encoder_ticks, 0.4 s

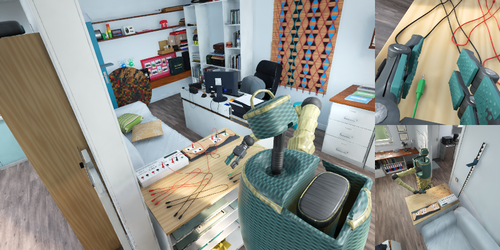R joints 144 72 3 121 -3 -40 63, 534 -298 919, 8 90 -43, 100 -9 1, 44. Torso joints 650. Base. Camera -257 654 1954, 69 -54 -48, -66 -74 -13
3690,2873,2084,3427,2009,1590,2769,44,650,0,0,2048

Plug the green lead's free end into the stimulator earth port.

3529,2889,2178,3390,2096,1539,2633,44,651,0,0,2048
